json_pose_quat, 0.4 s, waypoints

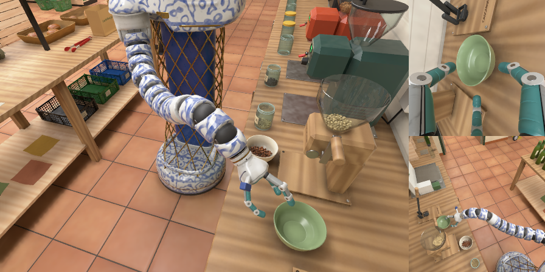R 746 580 92, 30 73 -62, -27 -56 -78, 86, tips 0 -51 148, 44 26 147, -44 25 147. Camera 1120 496 672, -68 -23 -69, -30 95 -2
{"arm": {"position": [0.746, 0.580, 0.092], "rotation": [0.428, -0.880, 0.192, -0.074], "gripper": 0.086, "thumb": [0.000, -0.051, 0.148], "index": [0.044, 0.026, 0.147], "middle": [-0.044, 0.025, 0.147]}}

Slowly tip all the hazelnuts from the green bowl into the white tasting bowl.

{"arm": {"position": [0.723, 0.527, 0.138], "rotation": [0.427, -0.881, 0.191, -0.073], "gripper": 0.082, "thumb": [0.000, -0.049, 0.147], "index": [0.043, 0.025, 0.146], "middle": [-0.042, 0.025, 0.147]}}
